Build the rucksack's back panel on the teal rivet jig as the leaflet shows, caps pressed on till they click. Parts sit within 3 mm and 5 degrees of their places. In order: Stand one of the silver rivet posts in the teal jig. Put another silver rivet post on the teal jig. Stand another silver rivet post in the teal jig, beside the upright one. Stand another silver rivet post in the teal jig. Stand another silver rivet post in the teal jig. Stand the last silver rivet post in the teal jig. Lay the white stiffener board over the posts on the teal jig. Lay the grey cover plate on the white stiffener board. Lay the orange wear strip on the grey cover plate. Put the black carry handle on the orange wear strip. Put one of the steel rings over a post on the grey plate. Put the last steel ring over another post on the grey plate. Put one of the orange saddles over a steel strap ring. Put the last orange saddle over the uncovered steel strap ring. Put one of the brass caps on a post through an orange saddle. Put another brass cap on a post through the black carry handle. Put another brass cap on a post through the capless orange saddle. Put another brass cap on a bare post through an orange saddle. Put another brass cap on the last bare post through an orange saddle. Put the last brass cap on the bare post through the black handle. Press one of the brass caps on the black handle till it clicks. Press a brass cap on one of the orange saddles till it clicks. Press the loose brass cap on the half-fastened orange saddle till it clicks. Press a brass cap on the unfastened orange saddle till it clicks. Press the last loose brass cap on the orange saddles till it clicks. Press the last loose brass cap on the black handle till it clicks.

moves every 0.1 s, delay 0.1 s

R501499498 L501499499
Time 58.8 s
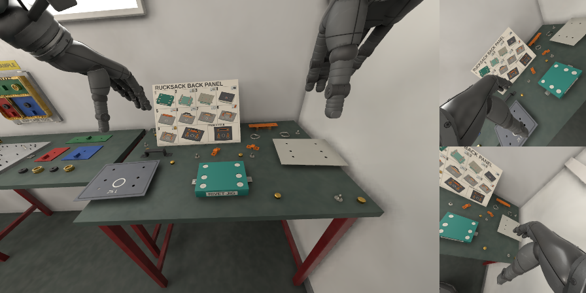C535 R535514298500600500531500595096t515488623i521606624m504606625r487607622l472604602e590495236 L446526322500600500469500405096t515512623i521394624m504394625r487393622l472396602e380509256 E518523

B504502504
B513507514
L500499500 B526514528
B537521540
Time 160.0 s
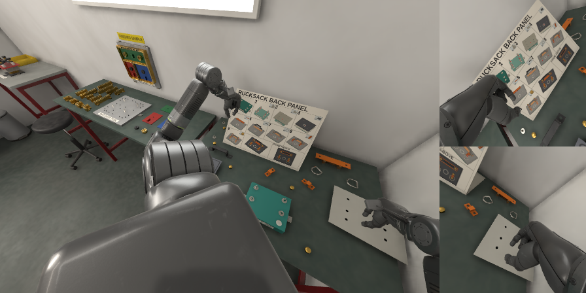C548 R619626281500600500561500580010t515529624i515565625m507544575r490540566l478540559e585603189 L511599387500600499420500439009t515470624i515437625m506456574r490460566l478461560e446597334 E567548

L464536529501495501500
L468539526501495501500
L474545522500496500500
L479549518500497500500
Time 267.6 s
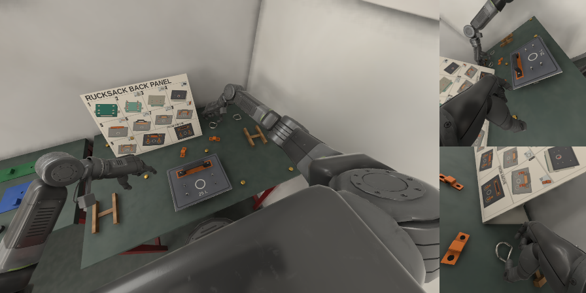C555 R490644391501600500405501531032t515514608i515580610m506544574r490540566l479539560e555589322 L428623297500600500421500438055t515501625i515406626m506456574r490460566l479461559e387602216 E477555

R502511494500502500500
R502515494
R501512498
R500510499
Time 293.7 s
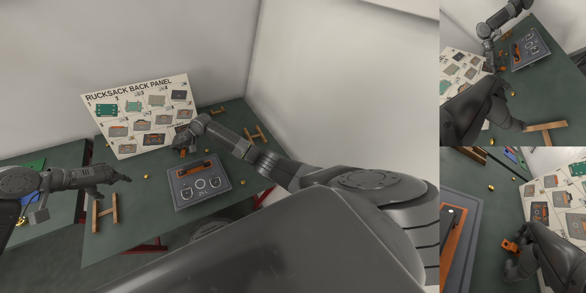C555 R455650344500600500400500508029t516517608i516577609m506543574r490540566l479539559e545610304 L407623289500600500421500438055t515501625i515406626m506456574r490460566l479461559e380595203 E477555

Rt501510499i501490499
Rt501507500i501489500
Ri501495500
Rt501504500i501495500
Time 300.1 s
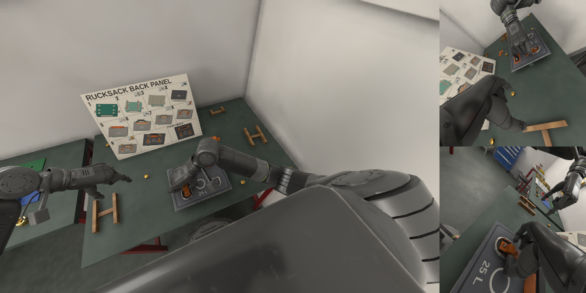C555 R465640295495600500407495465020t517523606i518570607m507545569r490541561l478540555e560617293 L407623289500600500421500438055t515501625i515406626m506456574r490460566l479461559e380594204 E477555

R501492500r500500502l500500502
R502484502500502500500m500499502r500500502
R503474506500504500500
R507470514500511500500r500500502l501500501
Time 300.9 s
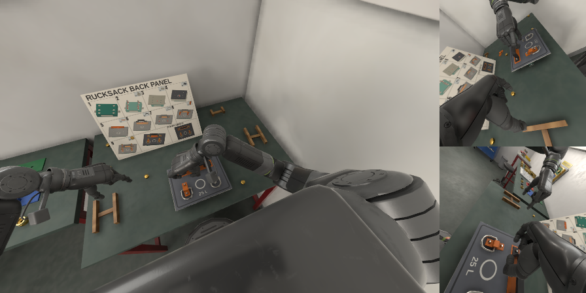C555 R469626305496600501400496494018t517523606i517570607m507543574r490540566l479540559e563615295 L407623289500600500421500438055t515501625i515406626m506456574r490460566l479461559e380595204 E477555

R515501537500530500500
R515503536500530500500
R515504537500530499500
R515505536499530499500
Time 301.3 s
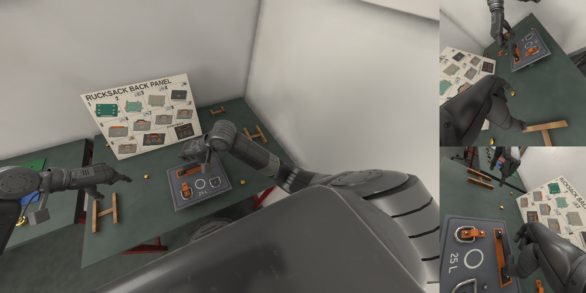C555 R475627320497600502407496536018t517523606i517570607m507543574r490540566l479539560e565617292 L407623289500600500421500438055t515501625i515406626m506456574r490460566l479461559e380595204 E477555

R515506536500530499500
R516508536500530500500
R516508537500530500500
R515509536499529500500
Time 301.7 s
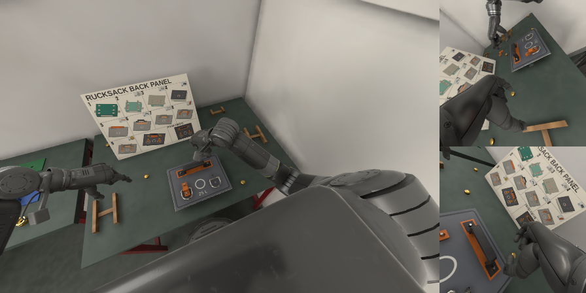C555 R481630335498600502430498571018t517523606i517570607m507543574r490540566l479539560e562619289 L407623289500600500421500438055t515501625i515406626m506456574r490460566l479461559e380595204 E477555

R515509537500530499500
R515511537500530499500
R515511536500530500500
R515513536500530500500
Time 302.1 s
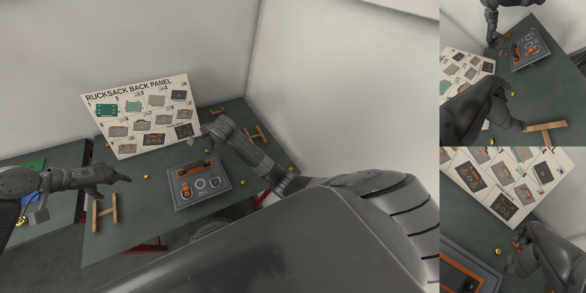C555 R487634350499600501465499594018t517523606i517570607m507543574r490540566l479539560e556620289 L407623289500600500421500438055t515501625i515406626m506456574r490460566l479461559e380595204 E477555

R515514535500529500500
R513516529499524500500e485497506
R509517520500517500500e496495509
R505513512500509500500e503495509
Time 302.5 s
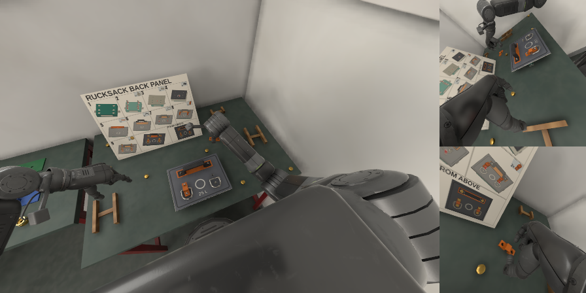C555 R493640362499600500501500600018t517523606i517570607m507543574r490540566l479539560e550619291 L407623289500600500421500438055t515501625i515406626m506456574r490460566l479461559e380594203 E477555

hold
R502500501500501500500
hold
hold
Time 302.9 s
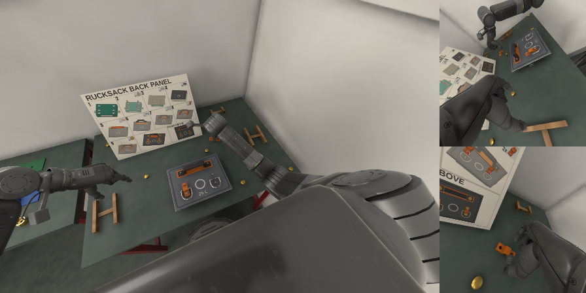C555 R493643364500600500507500600018t517523606i517570607m507543574r490540566l479539560e551618292 L407623289500600500421500438055t515501625i515406626m506456574r490460566l479461559e380595203 E477555

hold
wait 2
R501506500
R501513500500501500500
R501516500
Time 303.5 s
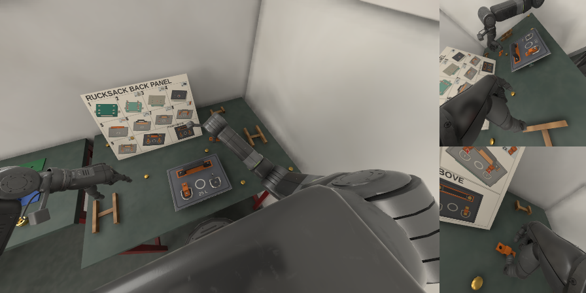C555 R493644364500600500507500600018t517523606i517570607m507543574r490540566l479539560e551618292 L407623289500600500421500438055t515501625i515406626m506456574r490460566l479461559e380595203 E477555

R501514500
R501510500
R501506499
hold
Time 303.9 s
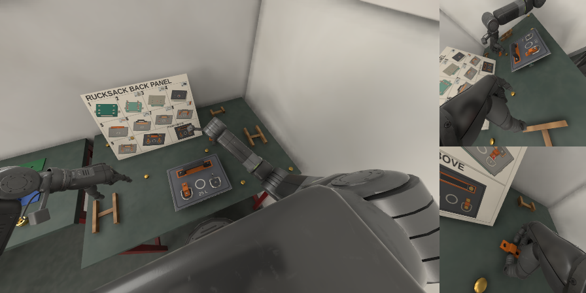C555 R493650364500600500508500600018t517523606i517570607m507543574r490540566l479539560e551619290 L407623289500600500421500438055t515501625i515406626m506456574r490460566l479461559e380595203 E477555

R501500500
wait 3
Rt500506500i500495500
Rt500511500i501490500
Rt499502500i500499500l500500499
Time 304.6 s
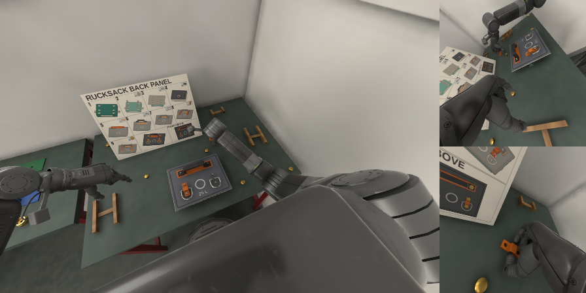C555 R493650364500600500508500600014t517526606i517567608m507543574r490540566l479539560e551619290 L407623289500600500421500438055t515501625i515406626m506456574r490460566l479461559e380595203 E477555

Rt500498500i500499500l501500500
Ri500498499
Rt500500499i501494499m500500498r500501498l500501499
Rt500501500i500499500m499500500r500501500l500501500
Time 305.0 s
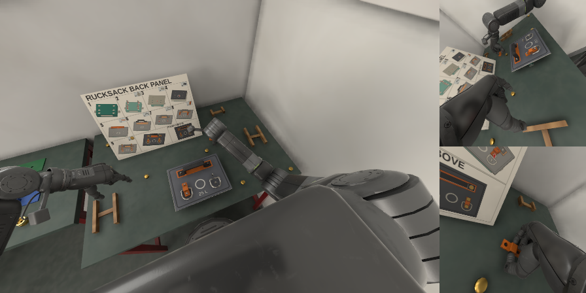C555 R493650364500600500508500600012t517527606i518563607m507543574r490540566l479539560e551619290 L407623289500600500421500438055t515501625i515406626m506456574r490460566l479461559e380595203 E477555

Rt500504500i500497501m500500501r500500501
Rt500505501l500500501
Rt500504500i500500501
Rt500501499i500498499m500500499r500500499
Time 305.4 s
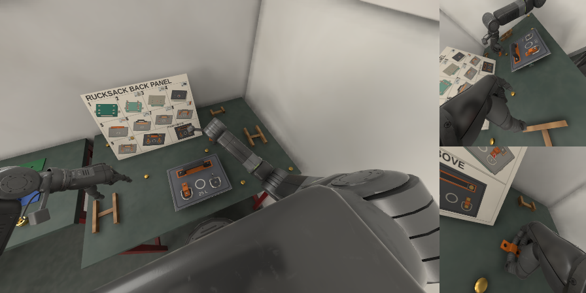C555 R493650364500600500508500600008t517530607i518562609m507543574r490540566l479539560e551619290 L407623289500600500421500438055t515501625i515406626m506456574r490460566l479461559e380595203 E477555

Rt501503498i501495497m500500497r500500497l500500497
Rt501503498l501500497
Rt501505498i501494497m500500497r500500497
Ri501495498m500500497r500500497l501501498
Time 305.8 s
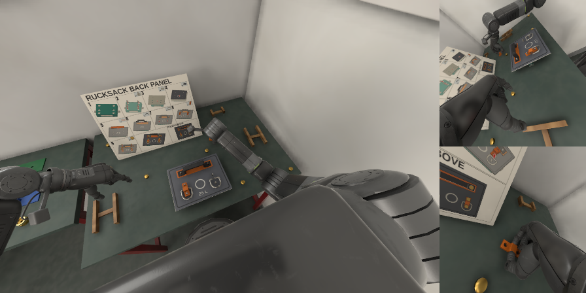C555 R493650364500600500508500600007t518531606i518561608m507543571r490540563l479539557e551619290 L407623289500600500421500438055t515501625i515406626m506456574r490460566l479461559e380595203 E477555

Rm500500497r500500497l501500498
Rm500500497r500500497l500500498
R501499500m500500497r500500497l500500498
R501496500
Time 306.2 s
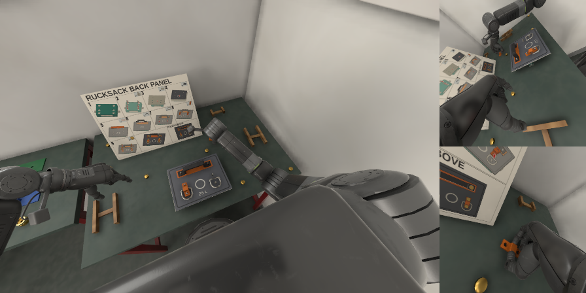C555 R493650364500600500508500600006t518531606i518561608m507543567r490540560l479540554e551619290 L407623289500600500421500438055t515501625i515406626m506456574r490460566l479461559e380595203 E477555

R501490500m500500497r500501497l500501498
R501479499500499500500
R501469496500496500500
R500459489500489500500m500501498r499501499l500501498
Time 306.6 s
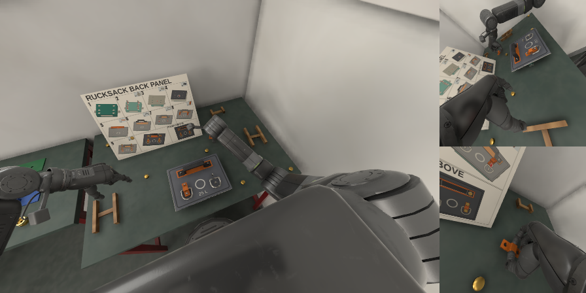C555 R493643364500600500506500600006t518531606i518561608m507543564r490541557l479541552e551619291 L407623289500600500421500438055t515501625i515406626m506456574r490460566l479461559e380595203 E477555

R501455482500482500500
R501460476500476500500e521494508
R501469472500473500500t499503498m500501499r500502499e525494506
R501478470500471500500
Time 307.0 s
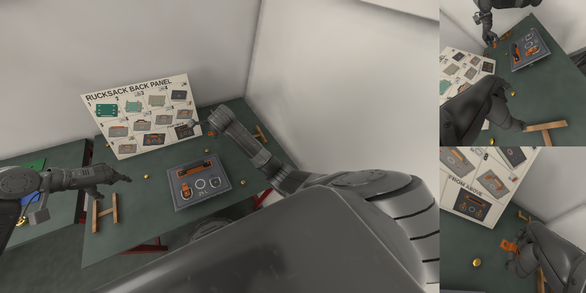C555 R493627355500600501476499597007t518531606i518561608m507545563r490542556l478542551e558616294 L407623289500600500421500438055t515501625i515406626m506456574r490460566l479461559e380595203 E477555

R501484469499470500500
R501489470499470500500
R501491470499470500500
R501493471499471500500
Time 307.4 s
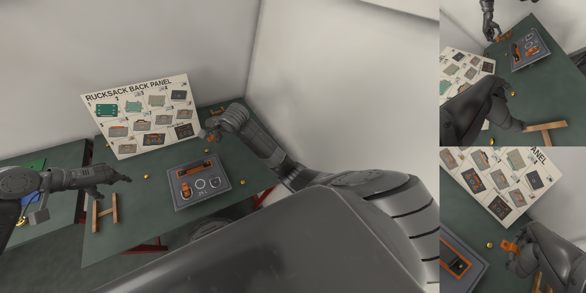C555 R493622343500600501439500579007t517531606i518561608m507545562r490543556l478542551e568615294 L407623289500600500421500438055t515501625i515406626m506456574r490460566l479461559e380595203 E477555

R500494471499471500500
R500496470499470500500
R501497470500470501500
R501499471499471501500
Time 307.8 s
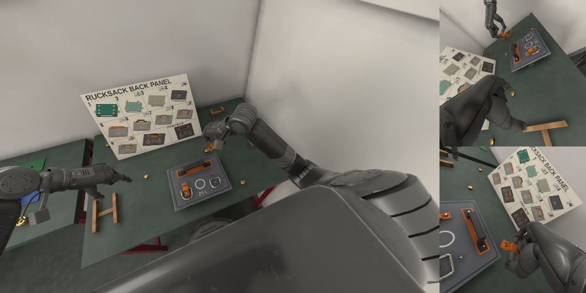C555 R493620331500600501412500548007t517531606i518561608m507545562r490543556l478542551e576612294 L407623289500600500421500438055t515501625i515406626m506456574r490460566l479461559e380595203 E477555

R501500471499471500500
R500501471499470500500
R500502470500470500500
R500504471500471500500
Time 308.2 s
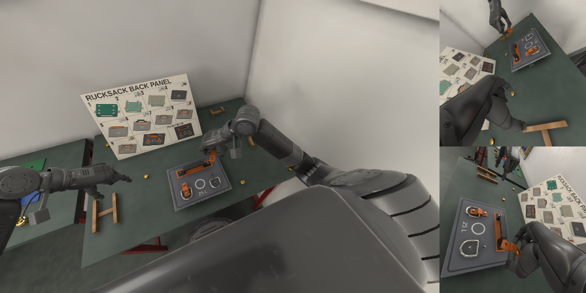C555 R493621319500600500400500508007t517531606i518561608m507545562r490543556l478542551e580609295 L407623289500600500421500438055t515501625i515406626m506456574r490460566l479461559e380595203 E477555

R501508471499471500500e502499500
R501516473499472500500
R500523474499475500500
R500525482500483500500
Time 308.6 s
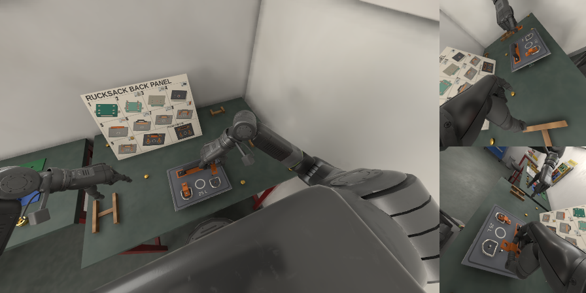C555 R493627308500600500405501470007t517531606i518561608m507545562r490543556l478542551e581609295 L407623289500600500421500438055t515501625i515406626m506456574r490460566l479461559e380595204 E477555

R501522491500491500500
R501513498
R501505500
hold
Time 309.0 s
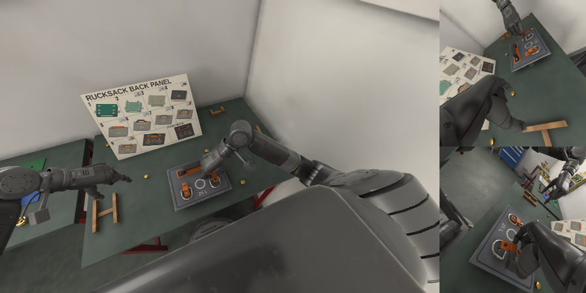C555 R493633306501600500407501462007t517531606i518561608m507545562r490543556l478542551e582610293 L407623289500600500421500438055t515501625i515406626m506456574r490460566l479461559e380595204 E477555

hold
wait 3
R500504501499501502500
R500508501499502504500
R500511501
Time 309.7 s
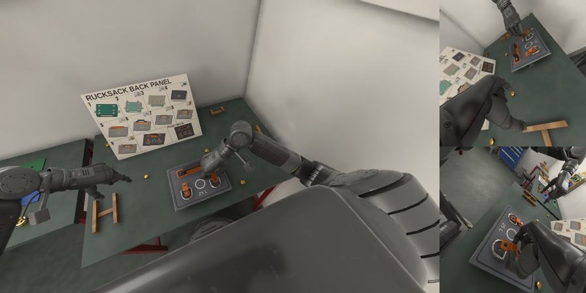C555 R493635306498600499407498464007t517531606i518561608m507545562r490543556l478542551e583610291 L407623289500600500421500438055t515501625i515406626m506456574r490460566l479461559e380595203 E477555

R500511500
R500509500500501500500
R500507500
R501505501
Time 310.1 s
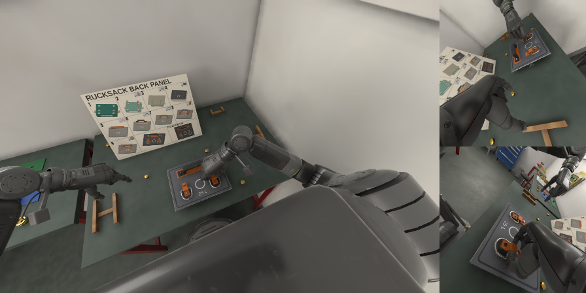C555 R492639306497600499406497465007t517531606i518561608m507545562r490543556l478542551e584611289 L407623289500600500421500438055t515501625i515406626m506456574r490460566l479461559e380595204 E477555

R501504500
R501502500
hold
hold
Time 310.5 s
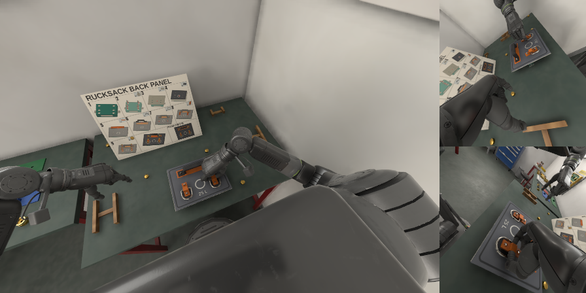C555 R493640306497600499406497465007t517531606i518561608m507545562r490543556l478542551e584611289 L407623289500600500421500438055t515501625i515406626m506456574r490460566l479461559e380595204 E477555

Rt500502499
Rt500501500i500498499
Rt500499500i500501500
Rt500499500i500501500
Rt500498500i500502500
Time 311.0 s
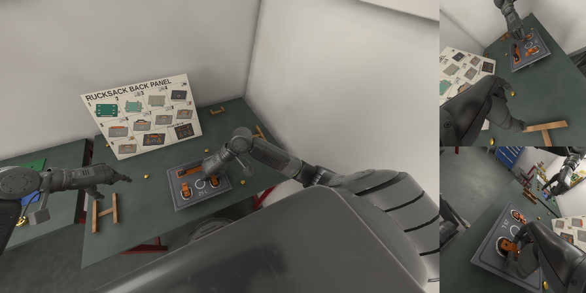C555 R493640306497600499406497465009t517530607i518563608m507545562r490543556l478542551e584611289 L407623289500600500421500438055t515501625i515406626m506456574r490460566l479461559e380595204 E477555

Rt500497500i500502500
Rt499494501i499506500m500499502r500499501l500499501
Rt499496499i499505499m500499506r500499502
Rt500498499r500498506l500499504
